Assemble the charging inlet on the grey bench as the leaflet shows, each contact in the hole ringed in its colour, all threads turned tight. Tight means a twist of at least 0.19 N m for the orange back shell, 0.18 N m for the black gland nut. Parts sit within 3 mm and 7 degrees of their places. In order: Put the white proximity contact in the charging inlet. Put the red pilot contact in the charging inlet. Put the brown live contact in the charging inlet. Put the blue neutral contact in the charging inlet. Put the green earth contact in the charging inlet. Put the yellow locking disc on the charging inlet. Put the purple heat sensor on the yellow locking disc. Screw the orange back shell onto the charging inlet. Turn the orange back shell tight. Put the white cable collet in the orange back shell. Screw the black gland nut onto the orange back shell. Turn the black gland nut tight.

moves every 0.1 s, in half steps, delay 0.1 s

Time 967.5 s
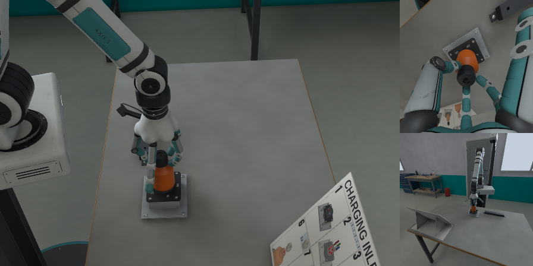C543 R472720462500600499597500524044t500470646i613463629m517524647r482524646l392465634e407579460

R499500498500396500500
R499498498500398500500
R499498498500400500500
R499500498500400500500t500501500m499499500l495498495
R499500498500398500500t500504500m497496500r503497500
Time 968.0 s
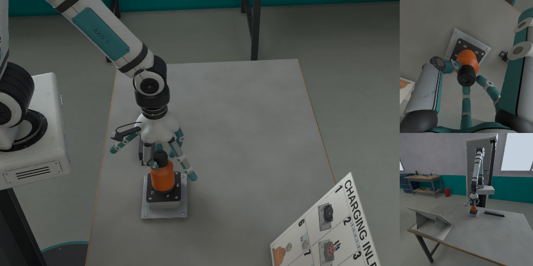C543 R472720462501600499535500594044t500470646i613463629m517524647r482524646l392465634e406579460

R499498498500400500500t500505500m497496500r503496500
R497498499500430500500t500505500m497495500r503496500
R497498499500472500500t500505500m500499499r503496500
Rt500501500m499497499r501499500
R499500498t500508496i498501502m495492496r505494497l498499498
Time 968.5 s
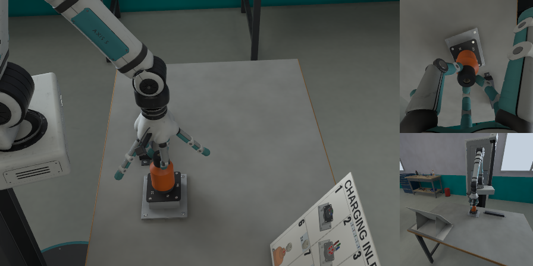C543 R471720462501600500466500594036t500475647i613463629m515522647r485521647l391465633e406579460

Rt500515492i495502505m491487493r508489493l501500501
Rt500514493i494502505m492489494l504501504
Rt500513493i494502505m492489494l506502504
R500498500500530500500i494502505l506502504
R500498500500572500500i494502505l506502504
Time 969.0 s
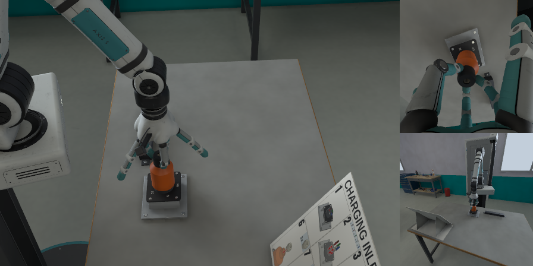C543 R471720462501600500469500595033t500476646i606466635m515520647r486520646l397466637e406579460

R499498498500594500500t500514493i494502505m491489494l506502504
R499498498499600498500t500516491m490488493r508488493l506502504
R499500498499602498500t500518490m488486492r509486492l507502504
R499498498500602500500
R500498500502600499500l504502502
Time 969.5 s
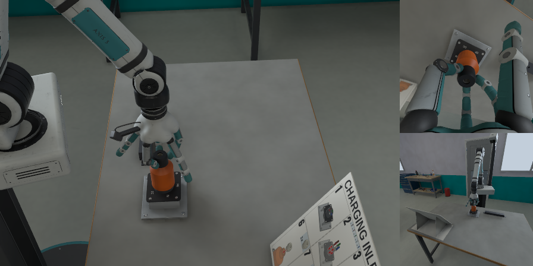C543 R471721462501600499555501584032t500476646i600468640m514520647r486520646l405469643e406579460

R500500500500600500500l504502502
R501498497500602500500
R501498497500604500500
R499498498499606498500
R499500498499606498500
